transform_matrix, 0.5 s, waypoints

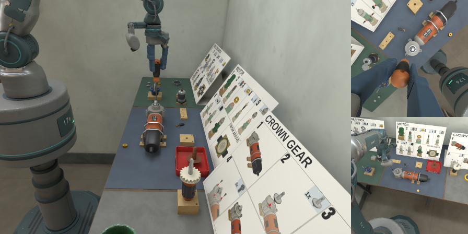R 540 70 247, 1 1 -100, -90 -43 -1, 31. Base. Camera 586 -845 513, 6 87 -48, 100 -4 4
matrix: 0.430 -0.903 0.005 0.540 -0.903 -0.430 0.006 0.070 -0.003 -0.007 -1.000 0.247; gripper: 0.031
base: 0.000 0.000 0.000

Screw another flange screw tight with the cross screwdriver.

matrix: 0.277 -0.961 0.008 0.538 -0.961 -0.277 0.010 0.072 -0.008 -0.011 -1.000 0.236; gripper: 0.022
